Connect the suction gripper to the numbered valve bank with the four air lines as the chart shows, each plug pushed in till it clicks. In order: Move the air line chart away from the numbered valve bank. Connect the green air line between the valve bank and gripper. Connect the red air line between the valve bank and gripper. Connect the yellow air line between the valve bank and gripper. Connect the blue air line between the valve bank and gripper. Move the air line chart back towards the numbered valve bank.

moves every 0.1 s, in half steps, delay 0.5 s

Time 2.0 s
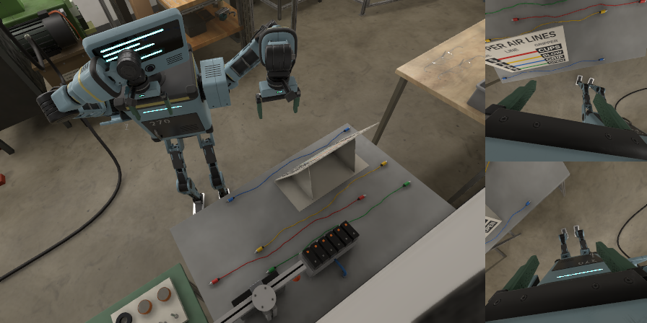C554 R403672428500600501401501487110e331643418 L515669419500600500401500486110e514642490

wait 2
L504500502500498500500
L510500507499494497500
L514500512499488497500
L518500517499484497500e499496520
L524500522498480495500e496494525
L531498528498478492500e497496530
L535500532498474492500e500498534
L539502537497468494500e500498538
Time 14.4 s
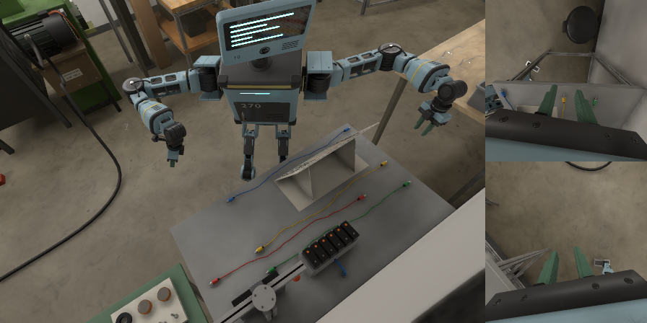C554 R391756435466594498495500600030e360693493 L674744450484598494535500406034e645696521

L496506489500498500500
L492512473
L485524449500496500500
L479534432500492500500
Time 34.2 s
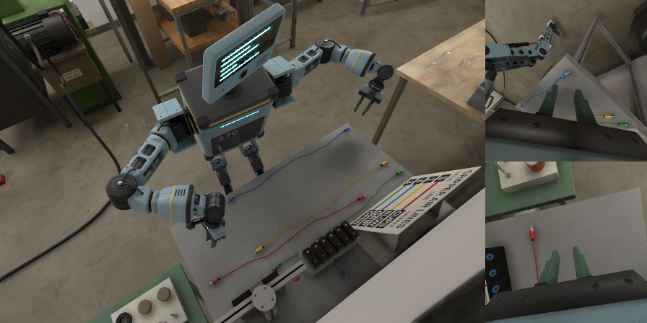C554 R444758336476594475443508582026e383689359 L622757497456583467583524449032e581703555

hold
R510502496 L505502485502502496500
R524502494499500499500 L513504469505506490500
R544504489497502497500 L524506443511512485500
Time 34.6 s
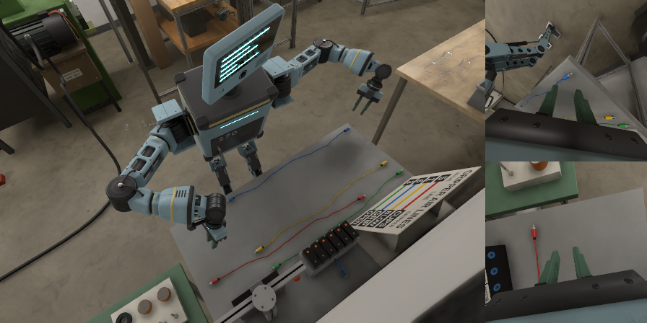C554 R445758336476594474442508581026e384689357 L621757498456583466583524450032e579703556

R560504486496502498500 L532508422514516479500
R570506485496502498500 L538510408517520474500
R573506482494502497500 L541510403517520471500
R574506481496502496500 L541510400517522471500
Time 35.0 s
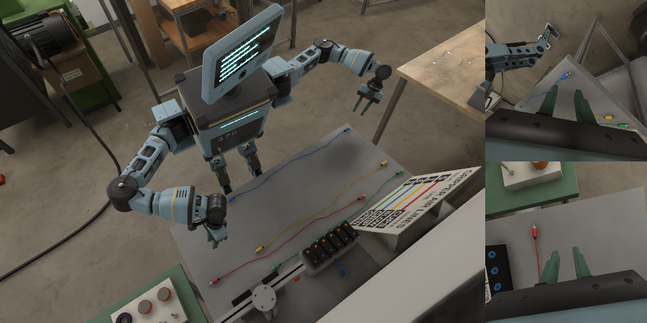C554 R446758336477594474442508581026e384689357 L621757497457584467583523450032e579703555

R576506482496502496500 L541508403517522471500
R576504482494502497500 L542508401514520471500
R574504483494502497500 L541508400514520471500
R573506482494502497500 L542508401517520471500e536496394
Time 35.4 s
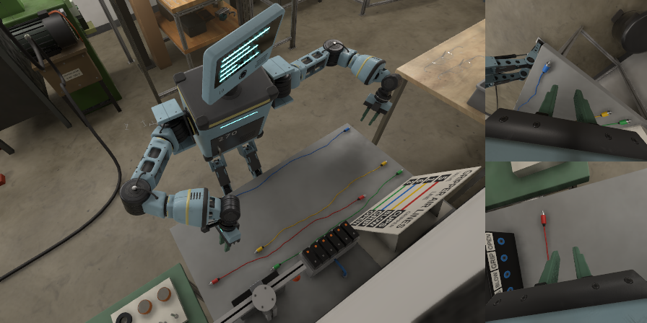C554 R458759333477593472443510582026e396690354 L628759482467592480580516442032e589700545

R574506481494502497500 L542506401517520471500
R576506482496500496500 L544504400515520470500
R574504483496500496500e572504513 L542508401517522471500
R571504483494502497500 L541506405517520471500
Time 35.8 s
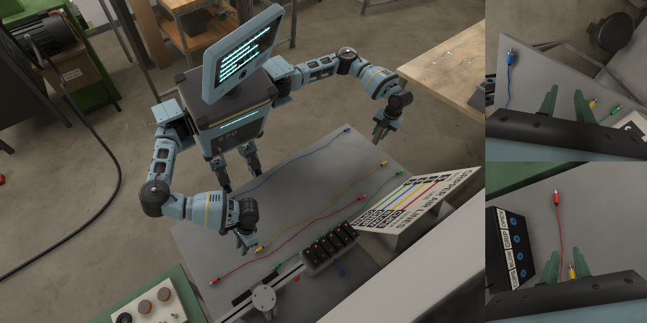C554 R476761328479593469445515582026e411692352 L638761458488599497572506430032e600700526

R566504483494502497500 L538504414514518474500
R549504488 L528502433511514479500e491498419
R531502493497500497500 L519502458508510488500
R514500498 L508500482505504493500
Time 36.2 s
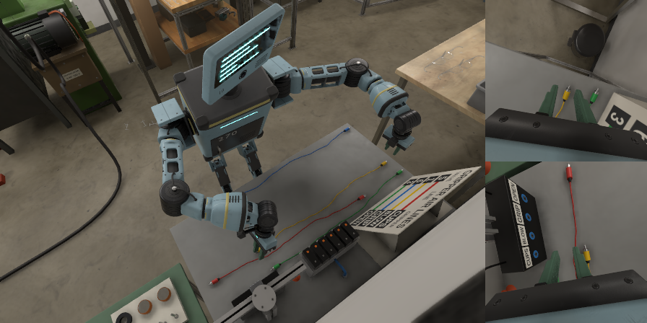C554 R490762325480592467446518583026e427694354 L646762439507599508563502422032e606699503

L503502497
hold
hold
R502514496500502500500 L499514501
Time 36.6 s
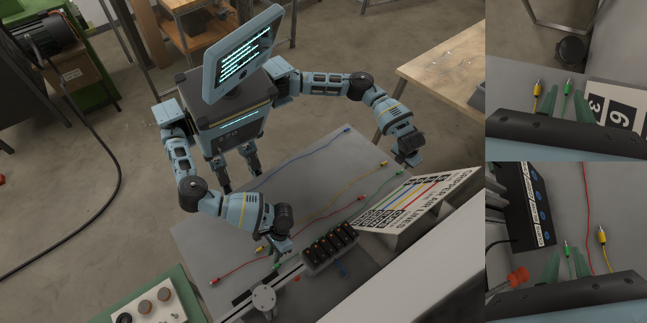C554 R504763322481592465448521583026e440696358 L654763421526595516552500415032e605700480

R505532493500506500500 L500530503497496500500
R507554490499508501500 L500552503497494500500
R508564488497508500500 L500562503500494500500
R506558489 L499558501500496500500
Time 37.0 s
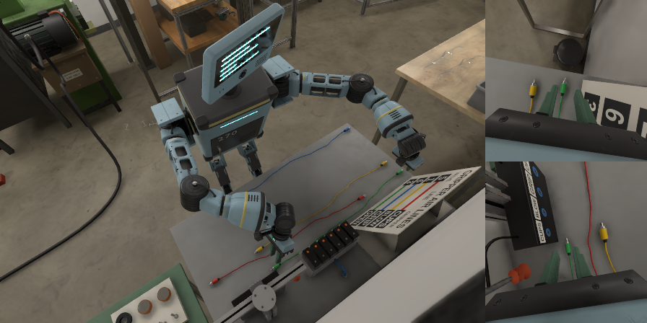C554 R505763321482592464448522583026e442696358 L655763418530594518550500414032e605699477

R503542492500502500500 L499542501
R503524497 L499524501
R501514501 L500512500500500500500
hold
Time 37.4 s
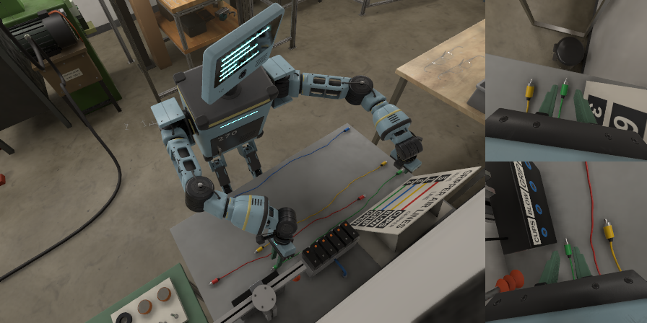C554 R506771320480591465452522585026e445700359 L655771419529594517553499415032e605702477

hold
L500506500
R500504500500500500474 L500502500500500500468
R500502500
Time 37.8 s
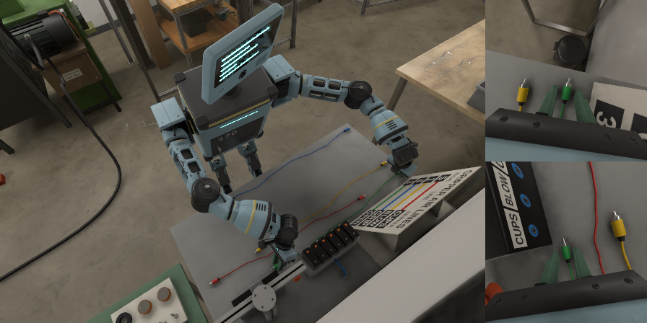C554 R507779318480591465453522585026e449706362 L655778419529594518554499416032e604706475

hold
L501502499
R501500499
hold
hold
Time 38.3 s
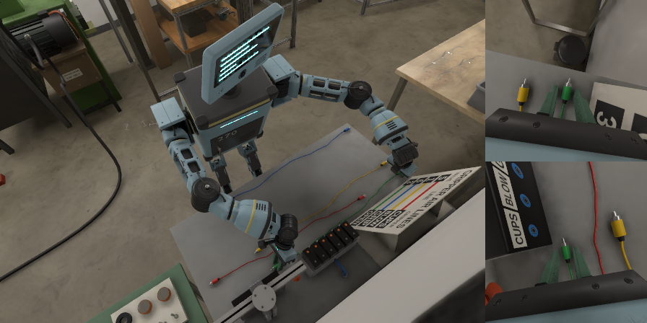C554 R507779319480591465453522585019e449706362 L655778419529594518554500416023e604706475

R506490503 L496492496
R511478506 L489480491
R508464509500496500500 L475464488500504500500e504476507
R501458510501490501500 L461456484500510500500e505470514
R481454506501482501500 L441454478500518500500
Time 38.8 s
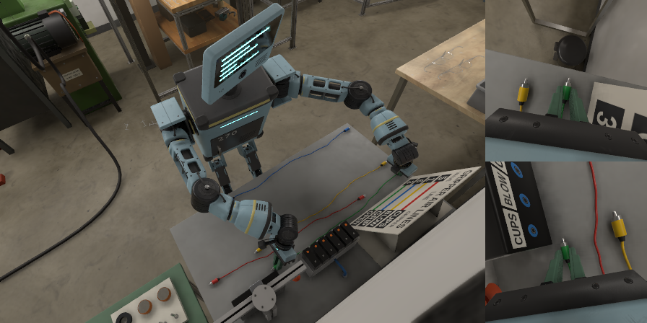C554 R507779318480591465453523585013e449706362 L655778419529594518554500416014e604706475

R464460503501474504500 L429460476501526501500
R449466498501466507500 L420466475501532501500
R439470496501464507500 L416468474499536501500
R436472496503462506500 L415470475500538500500
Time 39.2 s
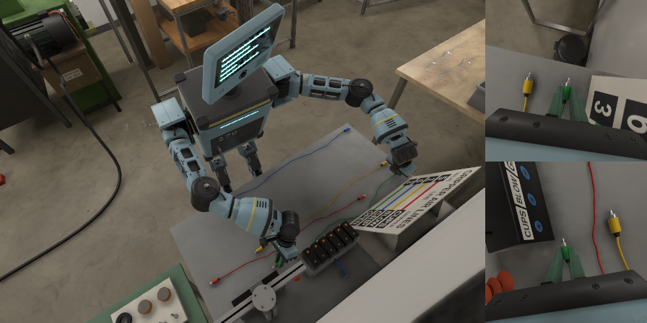C554 R508774320480591464451523584013e449704361 L651773417530594517552499415014e604704476

R436472496503462506500 L413470474501538501500e501482507
R438472495504462507500 L413472474501536501500e499480493
R438472495502462509500 L413472474501536501500
R444474495501462507500 L414474468499538501500
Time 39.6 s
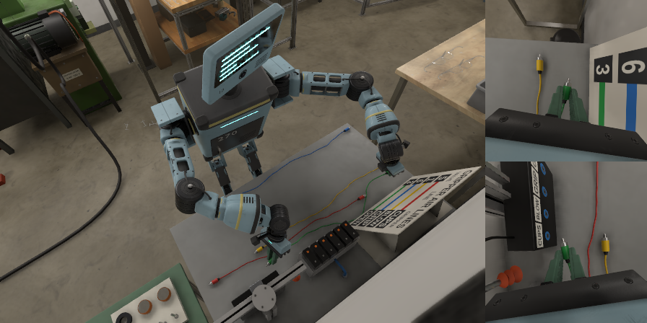C554 R500765320486591461434520572013e438697357 L635765412533594511534499406014e605699480

R447482492501462507500 L414482462500538503500
R458490484503462506500 L417490451501538501500
R467496479503462506500 L416498441500538500500e487492444
R473504476503462506500 L418504434500536500500e483492437
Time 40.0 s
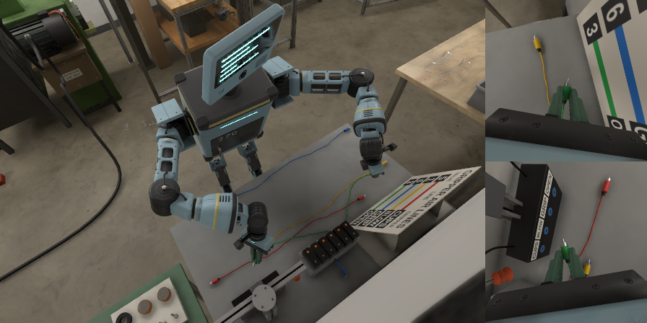C554 R487759319493591459415516550013e419691353 L617758406535594502506500400014e606696482

R476506473500462506500 L417506430500536500500e477496431
R477508472500462506500 L417508430499538501500e475502431
R477510472501462507500 L417508427499538501500e472502434
R478510474503462506500 L417508430500538500500e466506431
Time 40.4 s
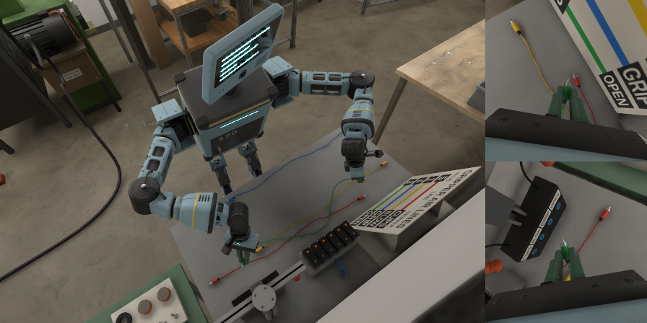C554 R477755317500591459404512527013e404688353 L601755399534594493481500402014e604695476

R478506474501462504500 L417506427500538500500e462504432
R476510473501462507500 L415510428500538500500e459506435
R478508474501462507500 L417508430499536501500e456506437
R483510475501464504500 L422510433499534501500e454508441
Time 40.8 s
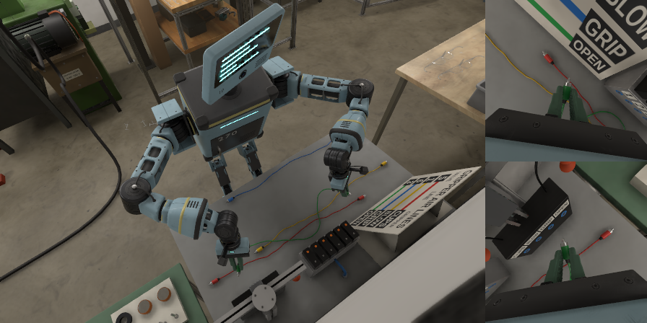C554 R471757311508592461400507495014e396689354 L581756382530594483451500413014e600694461

R487516480501470504500 L432516438499530499500e454512447
R498522483500478503500 L446522447497522500500e459516456
R506526486500484503500 L462526459499516501500
R510524493 L481524474
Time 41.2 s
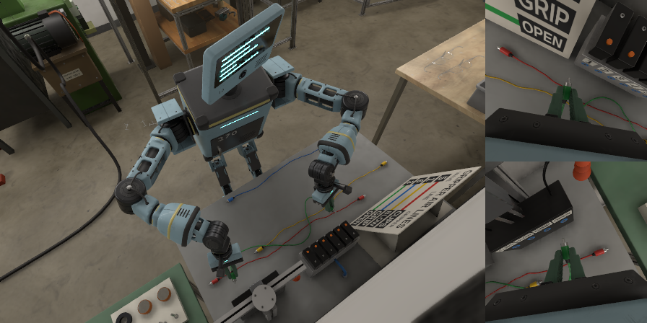C554 R466759305514593466406503467014e391690355 L562758367524594476429500430014e592695446

R511516498 L494516484
R507508499
hold
hold
